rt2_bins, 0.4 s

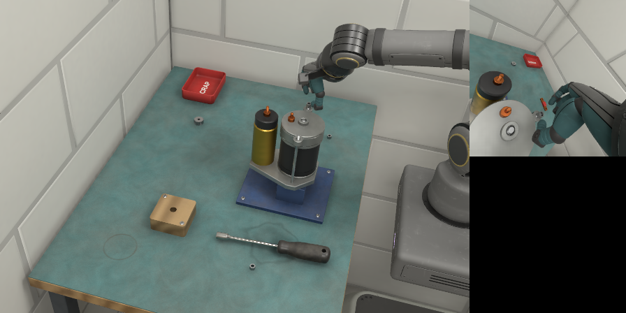R 407 -14 206, 0 1 -100, 49 -87 -1, 21, tips 13 16 90, 14 63 91, 5 36 62. Base. Camera 320 977 901, 18 -73 -66, -96 -27 4

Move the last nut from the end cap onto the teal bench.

0 127 128 117 128 128 130 212 128 132 128 128 124 128 128 128 128 128 128 128
